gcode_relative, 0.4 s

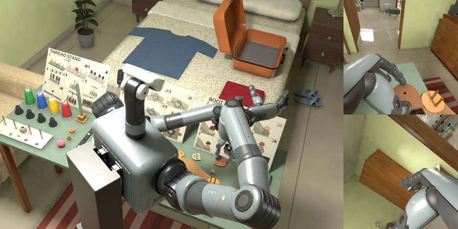R 506 -153 711, 80 60 4, 60 -80 -2, 96, tips 17 -13 122, 29 106 123, 6 107 125, -18 107 121. L 507 -34 235, -59 -26 -76, -51 85 11, 19, tips 15 -22 124, 26 -70 125, 6 -44 65, -13 -42 58. Base. Camera -402 -667 1498, 49 54 -69, 78 -63 6

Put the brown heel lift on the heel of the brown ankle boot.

T2 G91 G1 X-1.0 Y-5.7 Z2.5 A0.3 B-1.1 C-0.3 S4.1
